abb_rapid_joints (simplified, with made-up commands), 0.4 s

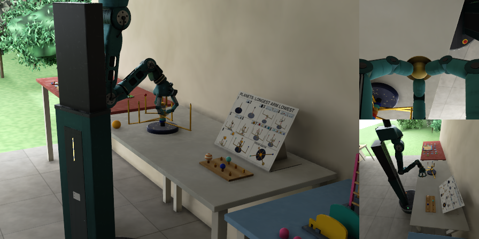R joints 7 -18 139 -23 -88 -150, 301 -73 189, 0 -1 -100, -73 69 -1, 20, tips 0 -19 136, 16 9 137, -15 9 137. Torso joints 772. Base. Camera -1252 -1480 769, 73 62 -28, 65 -76 0
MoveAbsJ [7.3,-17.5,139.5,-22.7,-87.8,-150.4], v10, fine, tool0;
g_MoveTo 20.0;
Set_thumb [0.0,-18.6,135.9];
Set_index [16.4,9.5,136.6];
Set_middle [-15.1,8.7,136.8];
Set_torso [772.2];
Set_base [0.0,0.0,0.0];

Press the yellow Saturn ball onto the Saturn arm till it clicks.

MoveAbsJ [-13.8,-10.4,141.1,-23.0,-96.3,-152.3], v300, fine, tool0;
g_MoveTo 5.1;
Set_thumb [0.0,-16.9,134.7];
Set_index [12.4,5.5,134.6];
Set_middle [-11.1,4.7,133.8];
